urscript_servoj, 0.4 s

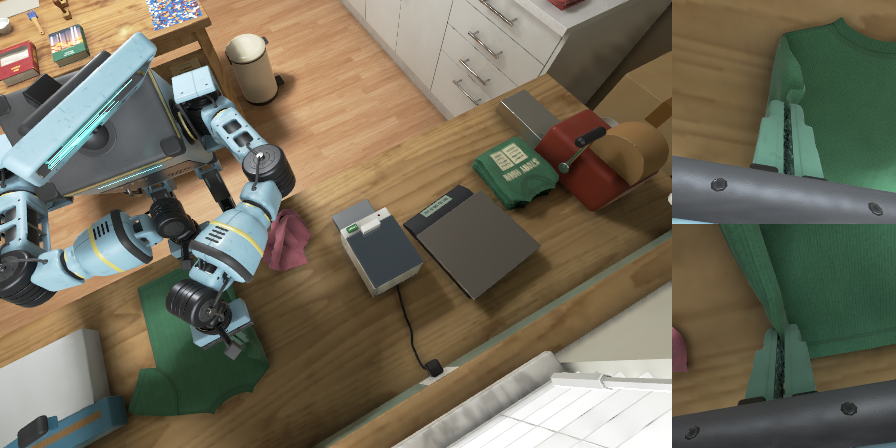R joints 134 -2 -92 98 -89 87 -85, 418 102 43, 13 1 -99, 9 -100 0, 4. L joints 137 21 -94 69 90 -87 53, 673 140 109, 23 2 -97, 8 -100 0, 4. Torso joints 279. Base. Camera 840 363 874, -40 10 -91, 39 92 -7
servoj([2.3402, -0.0415, -1.6115, 1.7039, -1.5503, 1.5135, -1.4871]) # right
rq_move(247) # right
servoj([2.3996, 0.3691, -1.6413, 1.2103, 1.5706, -1.5107, 0.9236]) # left
rq_move(247) # left
set_torso([0.279])
set_base([0.000, 0.000, 0.0000])

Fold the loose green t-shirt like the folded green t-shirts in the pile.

servoj([2.3436, -0.0166, -1.6079, 1.7284, -1.5470, 1.5171, -1.4878]) # right
rq_move(242) # right
servoj([2.4014, 0.2952, -1.6297, 1.1546, 1.5624, -1.5232, 0.9410]) # left
rq_move(243) # left
